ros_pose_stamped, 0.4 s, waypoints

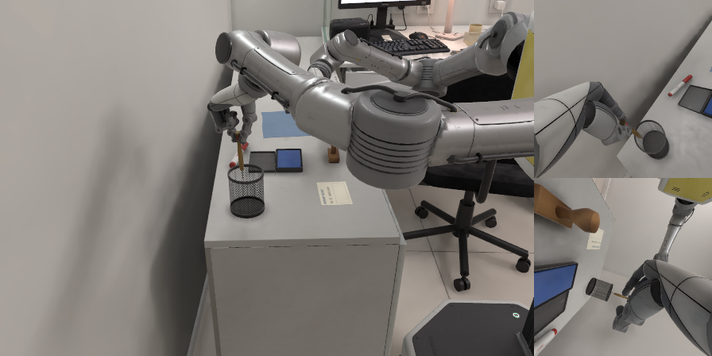R 595 -271 147, 79 50 -35, -52 85 5, 11, tips 17 32 122, 18 71 123, 7 47 80, -11 43 71. L 703 -28 197, -4 -12 -99, -91 40 -2, 0, tips 17 -40 134, 18 -58 136, 7 -48 68, -11 -47 60. Camera 577 900 645, 6 -86 -51, -100 -6 -2
right_pose: {position: {x: 0.5951, y: -0.2715, z: 0.1469}, orientation: {x: -0.211, y: 0.795, z: 0.174, w: 0.541}}
right_gripper: {position: 0.0106}
right_thumb: {thumb_x: 0.0166, thumb_y: 0.0320, thumb_z: 0.1220}
right_index: {index_x: 0.0180, index_y: 0.0707, index_z: 0.1230}
right_middle: {middle_x: 0.0071, middle_y: 0.0469, middle_z: 0.0801}
right_ring: {ring_x: -0.0107, ring_y: 0.0434, ring_z: 0.0709}
left_pose: {position: {x: 0.7025, y: -0.0279, z: 0.1975}, orientation: {x: 0.544, y: -0.836, z: 0.042, w: 0.050}}
left_gripper: {position: 0.0000}
left_thumb: {thumb_x: 0.0168, thumb_y: -0.0398, thumb_z: 0.1339}
left_index: {index_x: 0.0180, index_y: -0.0579, index_z: 0.1357}
left_middle: {middle_x: 0.0066, middle_y: -0.0485, middle_z: 0.0676}
left_ring: {ring_x: -0.0112, ring_y: -0.0465, ring_z: 0.0600}

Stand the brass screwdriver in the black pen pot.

right_pose: {position: {x: 0.5952, y: -0.2712, z: 0.1469}, orientation: {x: -0.211, y: 0.795, z: 0.174, w: 0.541}}
right_gripper: {position: 0.0109}
right_thumb: {thumb_x: 0.0169, thumb_y: 0.0319, thumb_z: 0.1220}
right_index: {index_x: 0.0180, index_y: 0.0704, index_z: 0.1230}
right_middle: {middle_x: 0.0071, middle_y: 0.0471, middle_z: 0.0795}
right_ring: {ring_x: -0.0107, ring_y: 0.0430, ring_z: 0.0705}
left_pose: {position: {x: 0.7008, y: -0.0330, z: 0.1304}, orientation: {x: 0.544, y: -0.835, z: 0.049, w: 0.064}}
left_gripper: {position: 0.0002}
left_thumb: {thumb_x: 0.0188, thumb_y: -0.0539, thumb_z: 0.1289}
left_index: {index_x: 0.0203, index_y: -0.0441, index_z: 0.1306}
left_middle: {middle_x: 0.0066, middle_y: -0.0484, middle_z: 0.0674}
left_ring: {ring_x: -0.0112, ring_y: -0.0466, ring_z: 0.0599}
